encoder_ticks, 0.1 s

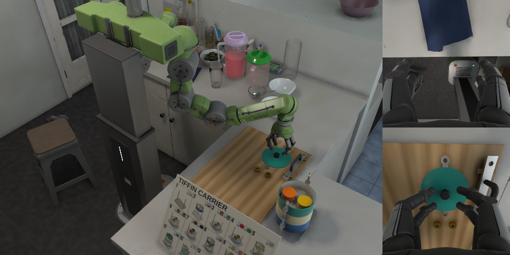R joints 58 -7 56 63 119 149 147, 304 -560 65, -1 0 -100, 8 -100 0, 40, tips 19 -28 146, 18 28 146, -18 29 146, -18 -29 146. L joints 10 -26 92 51 71 -160 151, 460 263 151, 0 0 -100, 0 -100 0, 126, tips 18 74 147, 18 -74 147, -18 -74 147, -18 74 147. Torso joints 696. Base. Camera -818 -1088 1253, 54 52 -66, 66 -75 -5
2711,1970,2686,2768,3403,3738,3716,40,19,-28,146,18,28,146,-18,29,146,-18,-29,146,2161,1757,3089,2632,2854,223,3766,126,18,74,147,18,-74,147,-18,-74,147,-18,74,147,696,0,0,2048

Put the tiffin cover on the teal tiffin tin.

2700,1976,2660,2786,3416,3729,3759,40,19,-28,147,18,28,146,-18,29,146,-18,-29,146,2161,1756,3090,2632,2855,223,3766,126,18,74,147,18,-74,147,-18,-74,147,-18,74,147,696,0,0,2048
